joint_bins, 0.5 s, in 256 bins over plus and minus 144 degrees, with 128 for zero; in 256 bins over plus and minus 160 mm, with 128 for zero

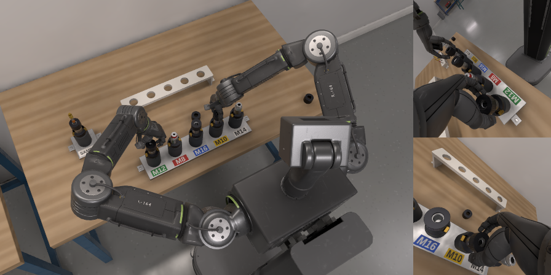R joints 118 18 -128 111 85 -58 101, 464 -42 154, -30 5 -95, 94 -17 -30, 44, tips 13 11 105, 20 68 106, 5 67 106, -8 35 49, -18 34 45. L joints 112 53 -125 105 116 -59 -55, 463 224 154, 2 30 -95, 8 95 30, 43, tips 14 -11 105, 20 -66 105, 5 -66 105, -9 -35 48, -18 -35 43. Torso joints 773. Base. Camera -79 367 1284, 38 -26 -89, -48 -87 5

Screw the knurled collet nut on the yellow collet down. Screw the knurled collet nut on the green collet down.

122 134 133 124 141 136 62 134 128 128 128 128 127 128 128 128 128 128 128 130 129 128 130 128 131 130 136 101 127 197 134 127 128 128 128 128 128 128 128 128 128 129 132 128 129 132 128 128 128 128
